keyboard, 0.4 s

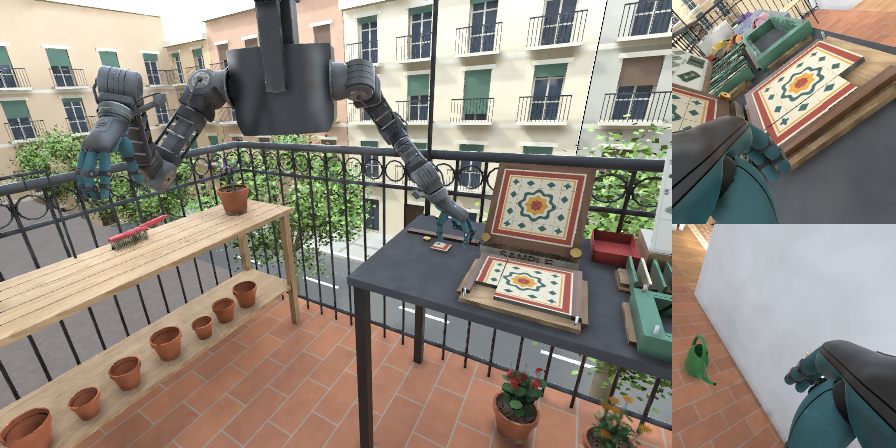R -460 158 693, 0 100 0, -8 0 -100, 96, tips 15 -12 123, 21 106 124, 4 106 125, -13 107 122. L 352 468 1002, 0 100 0, -82 0 58, 61, tips 15 -9 124, 24 -86 125, 6 -85 125, -10 -40 66. Base. Camera 533, -2 36 93, 100 6 0

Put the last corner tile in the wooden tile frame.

L> a13 f18 w53
